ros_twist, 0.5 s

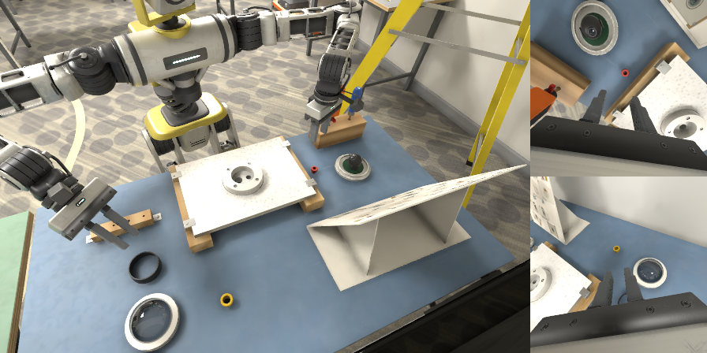R 451 -292 198, 63 43 -64, 57 -82 1, 21. L 370 273 152, 0 0 -100, 26 -97 0, 43. Base. Camera 814 -197 705, -54 34 -77, 53 85 1

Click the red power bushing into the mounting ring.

right_twist: {linear: {x: 0.000, y: 0.000, z: 0.000}, angular: {x: 0.00, y: 0.00, z: 0.00}}
right_gripper: {position: 0.021}
left_twist: {linear: {x: 0.008, y: -0.015, z: -0.142}, angular: {x: 0.01, y: 0.00, z: -0.64}}
left_gripper: {position: 0.043}
cmd_vel: {linear: {x: 0.000, y: 0.000}, angular: {z: 0.000}}
